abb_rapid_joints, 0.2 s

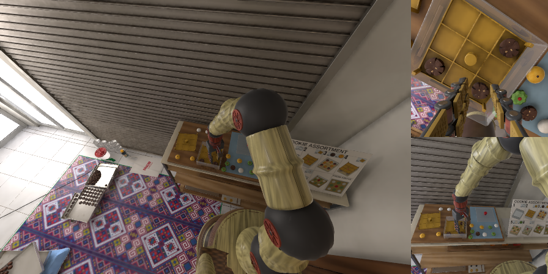R joints -26 18 37 97 -1 32 -2, 463 198 82, -7 -3 -100, 47 -88 0, 34. Torso joints 301. Base. Camera 36 184 945, 56 9 -83, 15 -99 -1
MoveAbsJ [-25.8,17.8,36.9,97.4,-1.0,32.4,-1.7], vmax, fine, tool0;
g_MoveTo 34.2;
Set_torso [301.3];
Set_base [0.0,0.0,0.0];

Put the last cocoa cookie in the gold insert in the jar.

MoveAbsJ [-24.6,13.7,35.7,99.9,-1.3,35.2,-4.7], vmax, fine, tool0;
Set_base [0.1,0.1,0.0];
